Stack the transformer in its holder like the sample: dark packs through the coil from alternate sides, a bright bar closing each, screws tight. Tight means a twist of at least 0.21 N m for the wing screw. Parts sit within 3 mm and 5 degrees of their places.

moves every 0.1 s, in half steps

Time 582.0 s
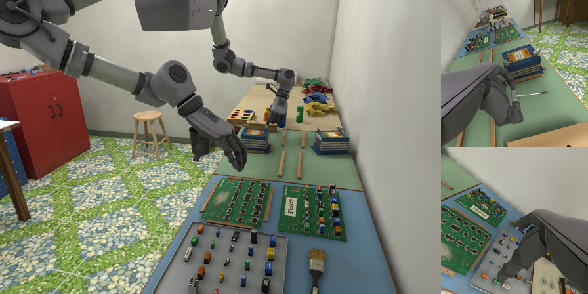C523 R497578413500600500596500473096t515488623i526605624m505606625r484606622l460602603e401496401 L556614586469594511512492599013t516474609i523435610m505457567r488459560l473461555e504542606

L491424512492462473500t501495498m500499499r500499499
L493426509495464474500i499504498m500499498r500499498l500499498
L494438507496470478500t501495498m500500497r500499498l500499498
L497452503496476482500m500500497r500499498
L499466503498482488500m500499498r500499498l500499498
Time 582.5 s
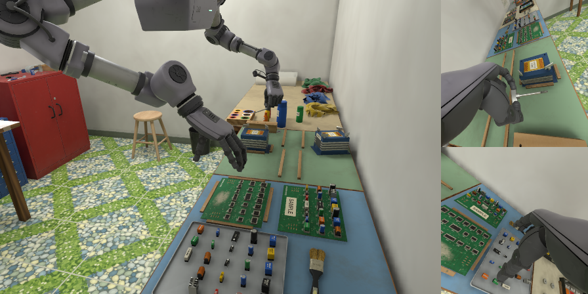C523 R497578413500600500596500473096t515488623i526605624m505606625r484606622l460602603e401496401 L555597587486599502484496599013t516474609i523435609m505456564r488458558l472460552e495512637

L499478504499490492500
L501490502499496496500
Lt501497499i500502500m500500501l500501501
Li500501500m500501502r500501502l500501502
Lm500501503r500501503l500501503
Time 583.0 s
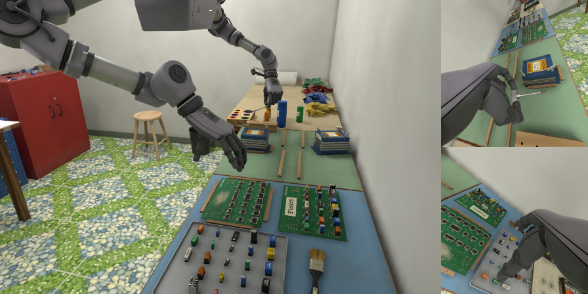C523 R497578413500600500596500473096t515488623i526605624m505606625r484606622l460602603e401496401 L555595587489599501481497598014t516474609i523434609m505456565r488458557l472460552e497503641

L500500500m500501503r500501503l500501502
hold
B499497500
B496488500
B493475500
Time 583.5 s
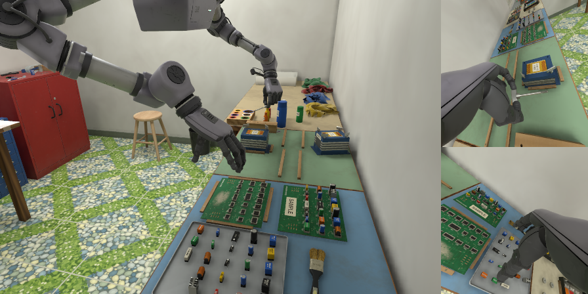C523 R496579412500600500596500473096t515488623i526605624m505606625r484606622l460602603e400496399 L554595586489599501481497598014t516474609i523434610m505456567r488458560l473461554e496503640

B489461500
B487452501
B485446501
B484441500
B484442500
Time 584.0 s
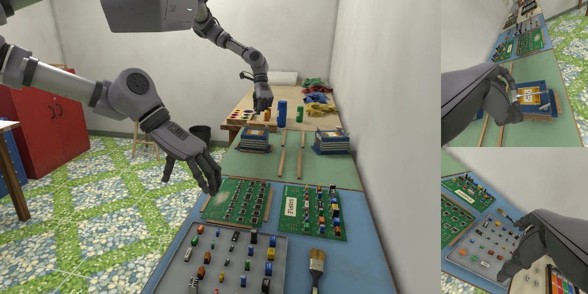C523 R479578384500600500596500473096t515488623i526605624m505606625r484606622l460602603e386496375 L538595559489599501481497598013t516474609i523434610m505456567r488458560l473461554e481503616

B485447501
B487454501
B490464500
B494475500
B497488500
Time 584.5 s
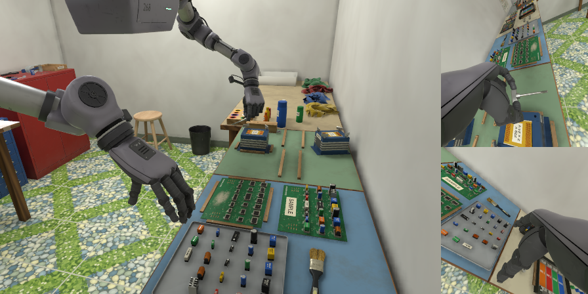C523 R468578365500600500596500473096t515488623i526605624m505606625r484606622l460602603e374496354 L526595540489599501480497598013t516474609i523434610m505456567r488458560l473461554e469503595

hold
hold
hold
hold
hold
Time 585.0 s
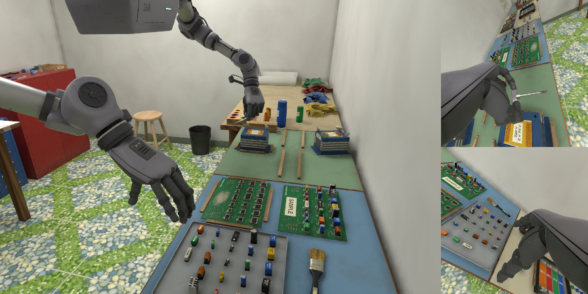C523 R469578366500600500596500473096t515488623i526605624m505606625r484606622l460602603e373496354 L527595541489599501480497598013t516474609i523434610m505456567r488458560l473461554e468503595

hold
L499496503504496501500
L499492503510492498500
L497490503518486496500
L496492501524480496500
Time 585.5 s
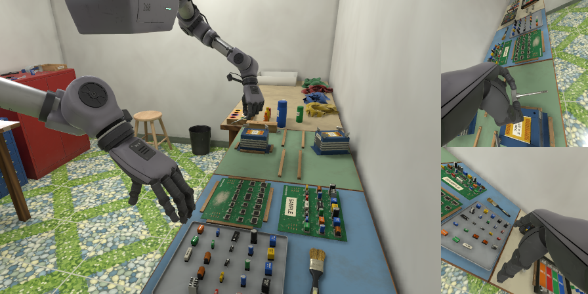C523 R469578366500600500596500473096t515488623i526605624m505606625r484606622l460602603e373496354 L526593542490599510473488595013t516474609i523434610m505456567r488458560l473461554e468500596

L496494501530474493500
L496496501535466491500
L495496504538460488500
L497496503539458484500i500503499
L498496505540458481500t501496498i499504498m500500499r500500499
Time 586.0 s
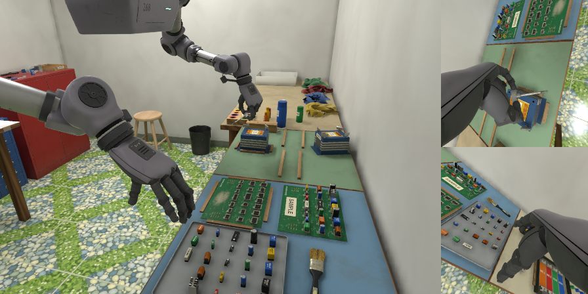C523 R469578366500600500596500473096t515488623i526605624m505606625r484606622l460602603e373496354 L526592544492592538440465572013t516474609i523434609m505456567r488458560l473461554e449519584

L495498504537456480500t501495498m500499498r500500498l500499499
L495500504537456478500i499505498m500500497r500499498l500499498
L496500506536456476500m500500497r500499498
L495500504535458474500m500500498r500499498l500499498
L494502507536462470500i500504499
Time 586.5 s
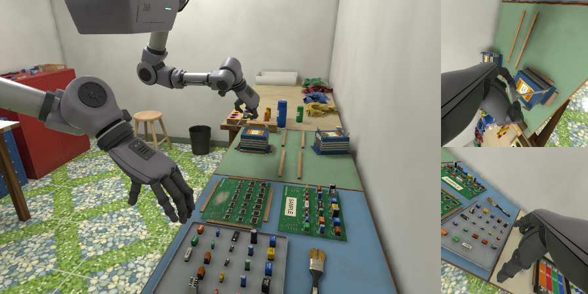C523 R469578366500600500596500473096t515488623i526605624m505606625r484606622l460602603e373496354 L525591547491578562410467528013t516474609i523435609m505456564r488457557l472460552e431543544

L494502507536462465500
L493502505534466464500
L496502506532472460500
L494504507530478459500
L494506507525484459500
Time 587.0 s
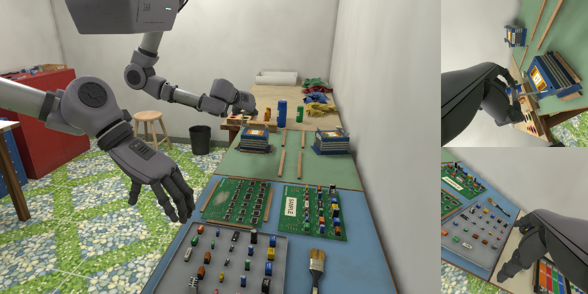C523 R469578366500600500596500473096t515488623i526605624m505606625r484606622l460602603e373496354 L523590549497560580400500496013t516474609i523435609m505456564r488457556l472460551e424544525

L496506506521490465500
L496510506516494473500
L498514505511498479500
L499520503
L499522503
